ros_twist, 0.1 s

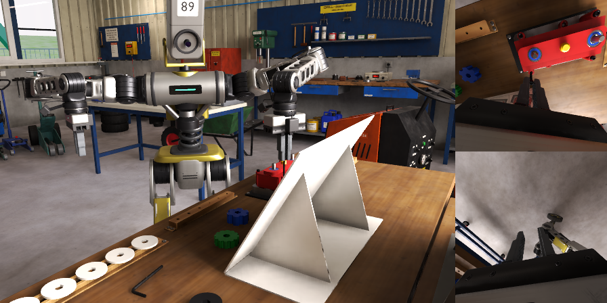R 330 -330 132, 1 0 -100, -89 -45 -1, 28. L 481 280 129, 1 1 -100, -37 93 0, 8. Base. Camera 1502 28 412, -96 8 -25, 9 100 -2

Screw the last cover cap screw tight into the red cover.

right_twist: {linear: {x: 0.000, y: 0.000, z: 0.000}, angular: {x: 0.00, y: 0.00, z: 0.00}}
right_gripper: {position: 0.028}
left_twist: {linear: {x: 0.004, y: -0.003, z: -0.014}, angular: {x: 0.01, y: 0.00, z: -0.58}}
left_gripper: {position: 0.000}
cmd_vel: {linear: {x: 0.000, y: 0.000}, angular: {z: 0.00}}
